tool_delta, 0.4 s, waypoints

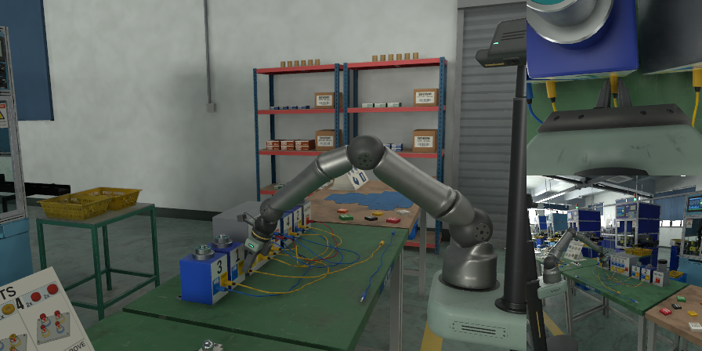R -69 533 1497, -39 91 17, 40 0 92, 12. Base. Camera 587, 0 15 99, 100 3 0

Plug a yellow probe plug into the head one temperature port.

R499501498499500501512 B500500500
